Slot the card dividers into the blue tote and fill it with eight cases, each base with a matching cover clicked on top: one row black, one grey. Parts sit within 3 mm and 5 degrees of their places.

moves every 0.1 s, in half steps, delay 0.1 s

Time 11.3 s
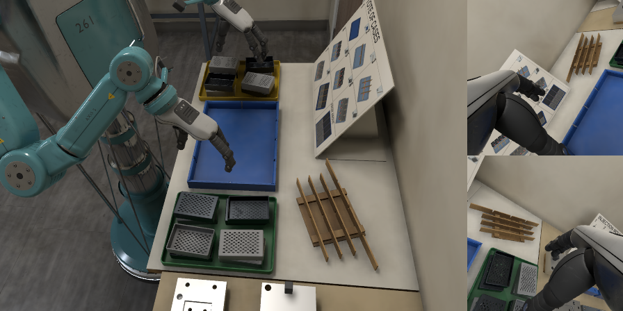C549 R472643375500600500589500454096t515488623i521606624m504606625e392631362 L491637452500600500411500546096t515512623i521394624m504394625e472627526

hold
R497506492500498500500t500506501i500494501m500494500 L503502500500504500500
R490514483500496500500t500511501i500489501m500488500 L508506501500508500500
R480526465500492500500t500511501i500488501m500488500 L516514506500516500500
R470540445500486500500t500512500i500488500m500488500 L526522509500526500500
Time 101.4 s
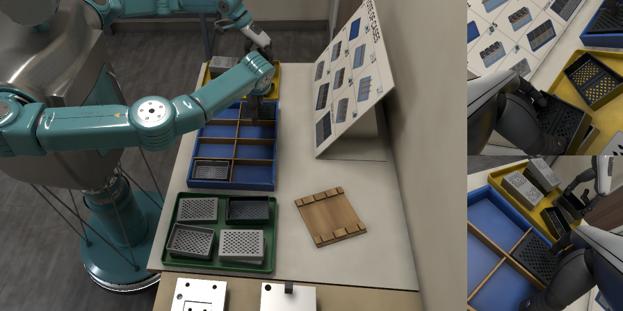C549 R499691451498599483511517598051t515502625i515592625m506544574e445636392 L505693517500600500410500544037t515489624i515417625m506456574e422656564

R500518500
R500514500
hold
hold
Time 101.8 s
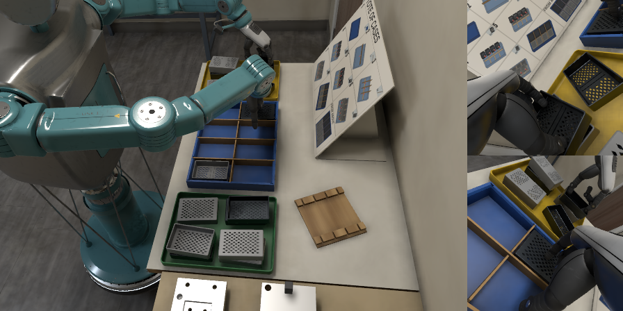C549 R499692452498599484511516598051t515502625i515591625m506544574e445637392 L505693517500600500410500544037t515489624i515417625m506456574e422656564

hold
Ri500503500
Ri501503500 Lt500507500i502494500m499503499
Li502497500
Ri501503500
Lt500504500i502500501m500503499
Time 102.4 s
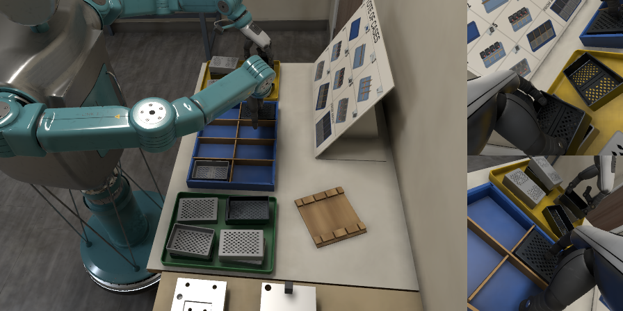C549 R500692452498599485511515598051t515502625i515591625m506544574e445637392 L505693517500600500410500544043t515494624i517414625m505459574e422656564

Ri500504500 Li502500501
Li502500501m500503499
Li502498500m500502499
Lt501501500i503497500m500502500
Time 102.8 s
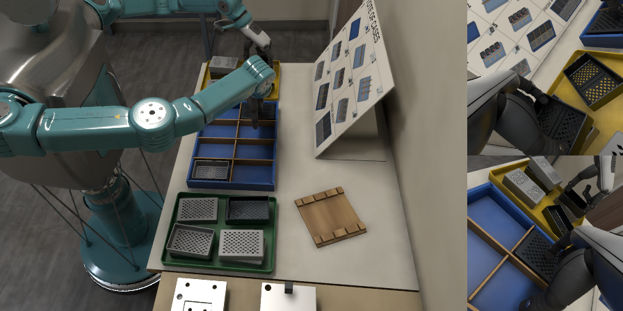C549 R499692452498599485511515598051t515502625i515591626m506544574e445637392 L505693517500600500410500544044t515497624i519414626m505462573e422656564

Ri500504499 Li503496500
Lt501502500m500501501
Lt501503500i501496500m500501501
Lt501505500i500495500m500501501
Ri500504500 Lt501506499i498495499m500501501
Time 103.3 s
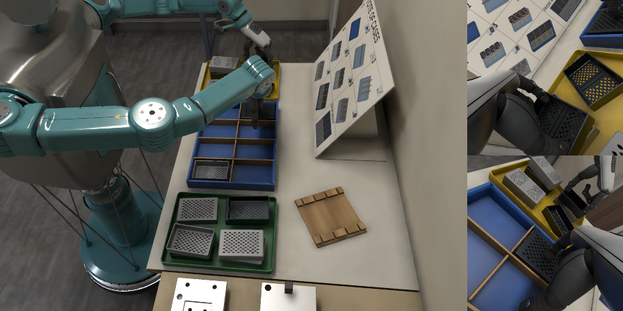C549 R499692452498599485511515598051t515502625i515592625m506544574e445637392 L505693517500600500410500544043t516496625i522412627m505464574e422656564

Li497494499m500501501
hold
L503502500
hold
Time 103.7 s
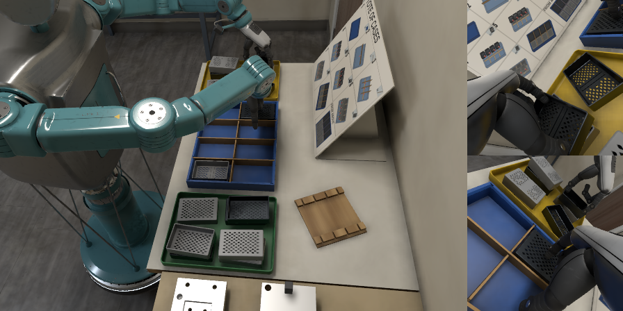C549 R499692452498599485511515598051t515502625i515592626m506544574e445637392 L505693517500600500410500544042t517496624i519412626m505465575e423656564

hold
R500498500 L503498500
R500484500 L503488500
R499474498 L499470496
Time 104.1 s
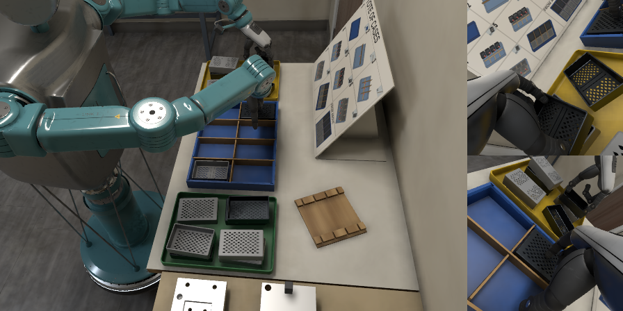C549 R500691451498599484511517598053t515502625i515595625m506544574e445637392 L505692517500600500410499544042t517496624i519412626m505465575e423656564

R497472492i500498500 L497452485499502498500
R495468469500500500500i500497500 L496448461
R493464446503500500500i500497500 L495456435500504500500
R492470420504500499500e495488407 L493472411
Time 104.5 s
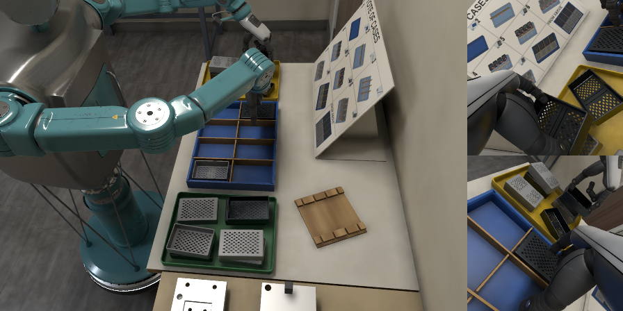C549 R499684445498599484511516598052t515502625i515593625m506544574e446634384 L505682509500600500411500546042t517496624i519412626m505465575e427655561

R489482402504498499500e488494398 L490484401500504500500
R486494394506498501500e478504398 L491494398500506500500
R485502393506498501500e473510404 L491500398500506500500
R483504391506498501500e469508412 L490500397500506500500
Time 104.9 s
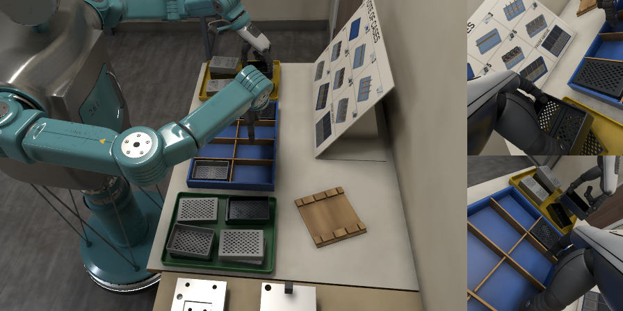C549 R496682424500599488510512599052t515502625i515593625m506544574e441634362 L503680487500600500413500549042t517496624i519412626m505465575e437658550

R485504390506498501500 L490500397500506500500
R486502392506498501500 L493500397
R486502392 L491502398500504500500
R486502392504498502500 L490506397500506500500
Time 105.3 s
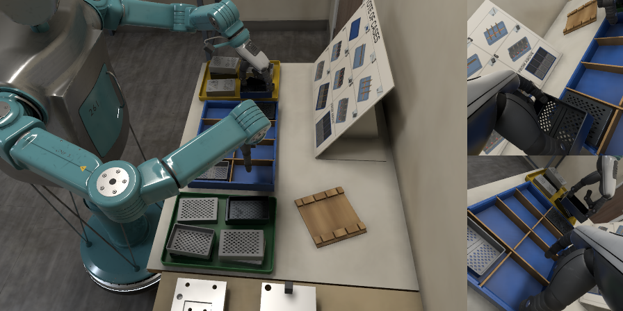C549 R493682400500600491509509599052t515502625i515593625m506544574e433636345 L501680465500600500415500552042t517496624i519412626m505465575e445660535

R485504393506498501500 L489510399499506498500
R486504392504500499500e459500450 L491526413499504498500
R486502392504500499500e461496456 L493538429500504500500
R486502392506498501500e465498466 L496540456
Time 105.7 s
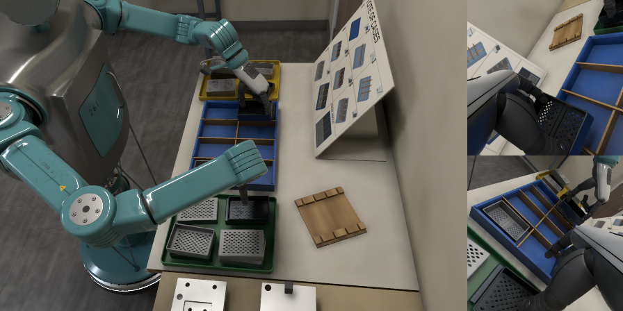C549 R490683377500600495508505600052t515502625i515593625m506544574e424637334 L499685446500600500417500555042t517496624i519412626m505465575e449663520

R486506394506498501500e470498472 L498534480
R486512402504498499500e478502479 L500520493
R487516411503498500500
R492516434
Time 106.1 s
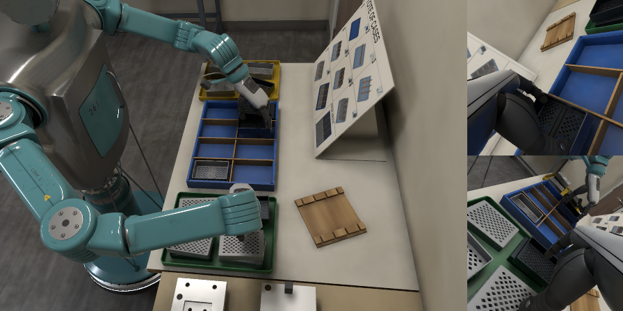C549 R487685355500600500506500600052t515502625i515593625m506544574e419637329 L499690443500600500417500555042t517496624i519412626m505465575e448665519

R495512462500500500500
R498506484500500500500
hold
R500500500
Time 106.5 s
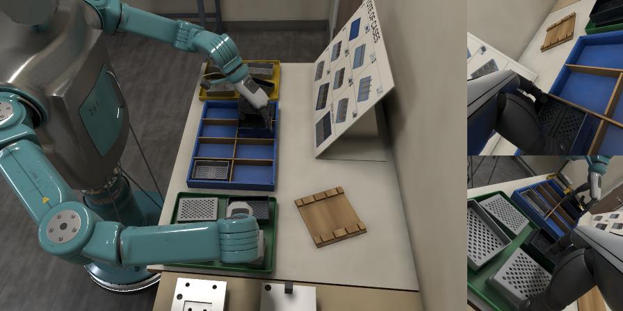C549 R486687350500600500506500600052t515502625i515593625m506544574e419638329 L499690443500600500417500555042t517496624i519412626m505465575e448665519

hold
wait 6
Re501516504
Re503528508
Re503532510
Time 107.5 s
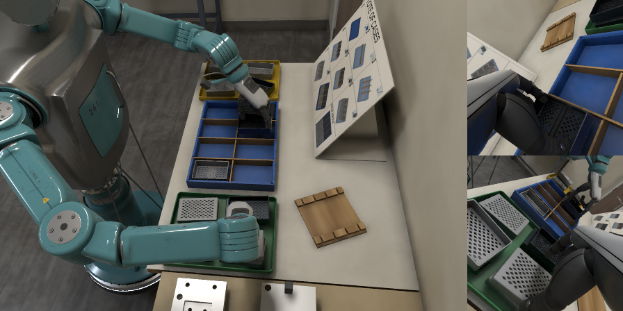C549 R486686350500600500506500600052t515502625i515593625m506544574e419641330 L499690443500600500417500555042t517496624i519412626m505465575e448665519

Re504530512
Re504528512
Re505528514
Re506526515
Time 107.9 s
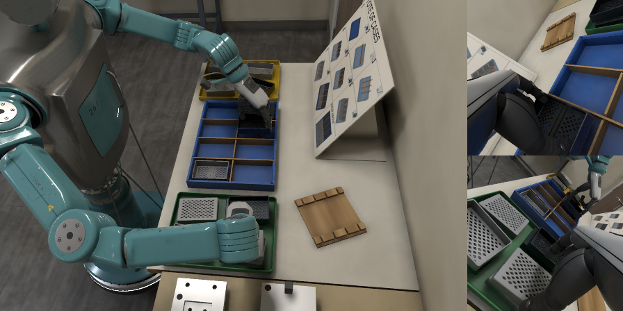C549 R486687350500600500506500600052t515502625i515593625m506544574e420647333 L499690443500600500417500555042t517496624i519412626m505465575e448665519

Re507526517 L500498500
hold
hold
hold
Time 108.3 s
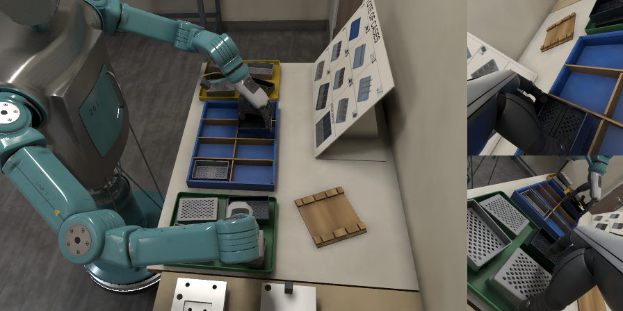C549 R486687350500600500506500600052t515502625i515593625m506544574e421650335 L499690443500600500417500556042t517496624i519412626m505465575e448665519

R500506500 L500506500500502500500
R500512500 L500514500
R500522500 L500526500500504500500
R500528500 L500532500
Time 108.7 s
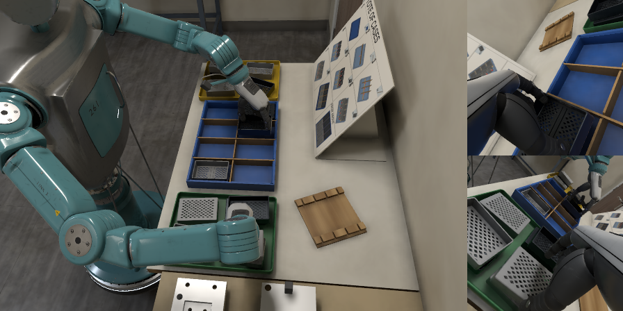C549 R486689350500600500506500600052t515502625i515593625m506544574e420651335 L499692443500600500418500557042t517496624i519412626m505465575e447666519

R500524500 L500534500
R500514500 L500530500
R500506500 L500520500497500500500
L500510500
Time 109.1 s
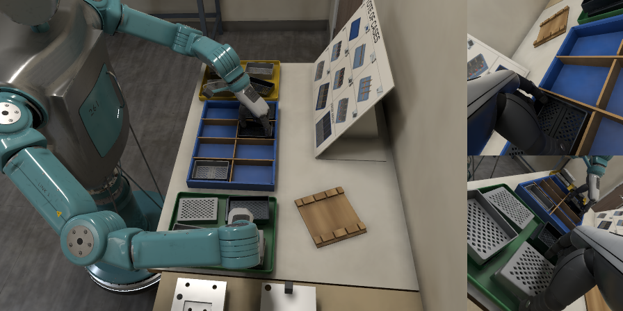C549 R486693350500600500506500600052t515502625i515593625m506544574e420653335 L499699443500600500418500558042t517496624i519412626m505465575e445669519

L500504500
hold
hold
Rt500503500i500494500 Lt498496500i496502499m501491500
hold
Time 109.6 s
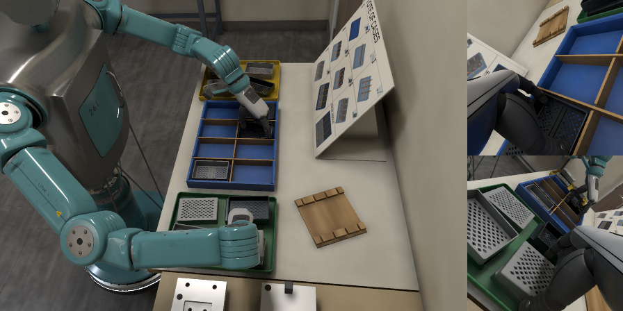C549 R486693350500600500506500600052t515502625i515592625m506544574e420653335 L499699443500600499418500557042t517496624i519412626m505465575e445669520

Rt500503500i500494500 Lt498496500
Rt500503500i500494500 Lt499496500i499504500m500498500
Rt500503500i500494500 Lt500499500i500501500
Rt500503500i500495500 Lt500495500i500506500m500500498
